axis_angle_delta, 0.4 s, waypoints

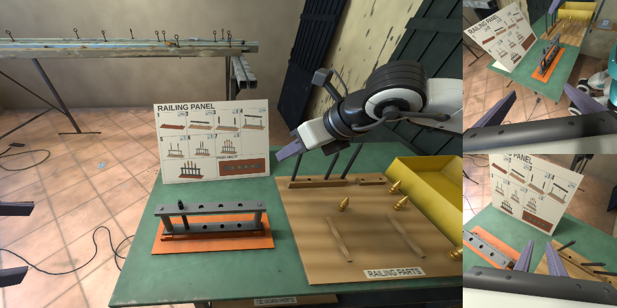R 525 -152 229, 51 26 -82, 45 -89 -1, 32. L 303 351 231, 43 -56 -71, -80 -61 0, 128. Base. Camera 156 -1 526, 78 -1 -63, -1 -100 0

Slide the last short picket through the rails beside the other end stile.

right position: 5.5 -13.9 -0.1; rotation: -0.01 0.00 -1.00 17.3
left position: 0.0 0.0 0.0
base: 0.0 0.0 0.0
